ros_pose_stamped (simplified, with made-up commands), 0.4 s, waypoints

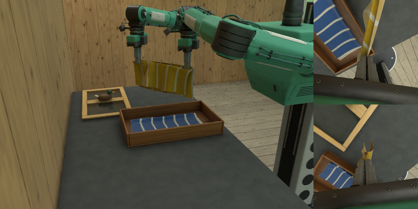R 633 -277 229, 0 0 -100, -67 -74 0, 3. L 450 -117 228, 0 0 -100, -67 -75 0, 2. Base. Camera 861 939 522, -23 -89 -39, -97 26 -2
right_pose: {position: {x: 0.6327, y: -0.2774, z: 0.2289}, orientation: {x: -0.934, y: 0.357, z: 0.003, w: 0.001}}
right_gripper: {position: 0.0026}
left_pose: {position: {x: 0.4499, y: -0.1165, z: 0.2276}, orientation: {x: 0.934, y: -0.357, z: -0.001, w: 0.001}}
left_gripper: {position: 0.0021}
base: {forward: 0.0000, left: 0.0000, turn_left: 0.000}

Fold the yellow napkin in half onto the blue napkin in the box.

right_pose: {position: {x: 0.6621, y: -0.2086, z: 0.2274}, orientation: {x: -0.975, y: 0.220, z: 0.001, w: 0.005}}
right_gripper: {position: 0.0000}
left_pose: {position: {x: 0.4387, y: -0.1059, z: 0.2276}, orientation: {x: 0.976, y: -0.218, z: -0.004, w: 0.001}}
left_gripper: {position: 0.0043}
base: {forward: 0.0000, left: -0.0002, turn_left: 0.000}
